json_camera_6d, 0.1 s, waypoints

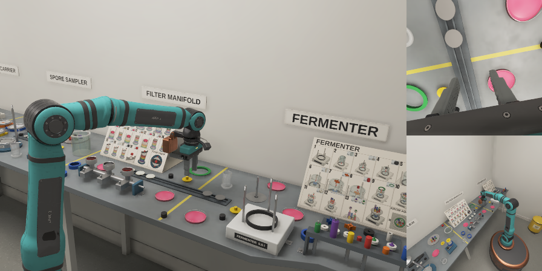R -53 147 1473, -4 94 33, -48 27 -83, 52. Base. Camera 745, 3 -94 -33
{"arm": {"position": [-0.053, 0.147, 1.473], "rotation": [0.876, 0.194, -0.442, -0.481, 0.270, -0.834], "gripper": 0.052}, "base": [0.000, 0.000, 0.000]}

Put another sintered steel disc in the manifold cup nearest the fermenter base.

{"arm": {"position": [0.055, 0.200, 1.460], "rotation": [0.881, 0.183, -0.437, -0.473, 0.276, -0.837], "gripper": 0.052}, "base": [0.000, 0.000, 0.000]}
